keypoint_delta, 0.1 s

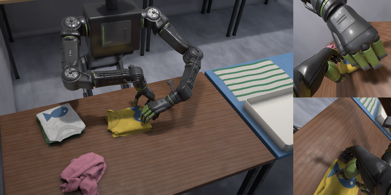R 38 1089 1127, -28 96 -10, 89 29 34, 49, tips 14 15 124, 21 79 125, 4 79 125, -13 79 122, -28 81 110. L 74 1088 1033, -33 94 -12, 88 35 33, 49, tips 15 -15 124, 21 -79 125, 4 -79 125, -13 -79 122, -27 -82 109. Base. Camera 1138, 4 68 74, 100 -6 0

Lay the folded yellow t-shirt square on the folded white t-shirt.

R498500499496499499504501502t500500500i500500500m500500500r500500500l500500500 L498500499504502502497499499t500500500i500501500m500500500r500500500l500500500 B500500500
